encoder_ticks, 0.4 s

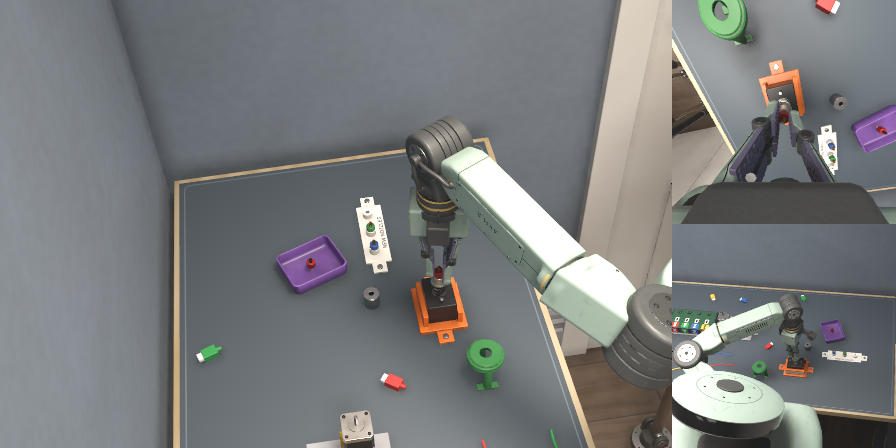R joints -49 103 75 113 72 98 41, 651 -74 110, 0 0 -100, 95 -30 0, 12. Torso joints 587. Base. Camera 894 790 1190, -7 -67 -74, -98 19 -8
1493,3220,2905,3333,2870,3162,2510,12,587,0,0,2048

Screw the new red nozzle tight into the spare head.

1497,3212,2901,3330,2876,3172,3068,0,586,0,0,2048
